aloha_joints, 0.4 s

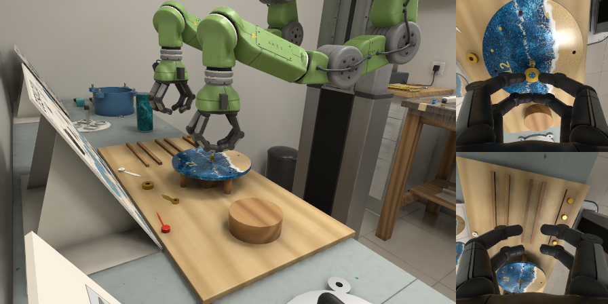R joints -6 -23 86 45 127 139 -57, 480 -154 127, 0 1 -100, -98 -18 0, 25, tips 18 -21 131, 18 20 131, -18 20 131, -18 -20 130. L joints -12 -15 72 51 52 -138 48, 493 110 101, 0 1 -100, -96 28 0, 17, tips 19 16 131, 18 -17 131, -18 -5 130, -18 7 130. Torso joints 731. Base. Camera 851 661 340, -54 -76 -35, -83 56 6
[-0.217, -0.253, 1.253, 0.881, 0.901, -2.402, 0.845, 0.13, 0.019, 0.016, 0.131, 0.018, -0.017, 0.131, -0.018, -0.005, 0.130, -0.018, 0.007, 0.130, -0.104, -0.406, 1.504, 0.789, 2.225, 2.418, -0.999, 0.20, 0.018, -0.021, 0.131, 0.018, 0.020, 0.131, -0.018, 0.020, 0.131, -0.018, -0.020, 0.130, 0.731, 0.000, 0.000, 0.000]

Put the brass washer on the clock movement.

[-0.237, -0.257, 1.240, 0.886, 0.884, -2.380, 0.849, 0.02, 0.019, 0.011, 0.128, 0.018, -0.012, 0.128, -0.018, -0.001, 0.128, -0.018, 0.002, 0.128, -0.104, -0.405, 1.504, 0.789, 2.225, 2.419, -0.999, 0.20, 0.018, -0.021, 0.131, 0.018, 0.021, 0.131, -0.018, 0.020, 0.131, -0.018, -0.021, 0.131, 0.731, 0.000, 0.000, 0.000]
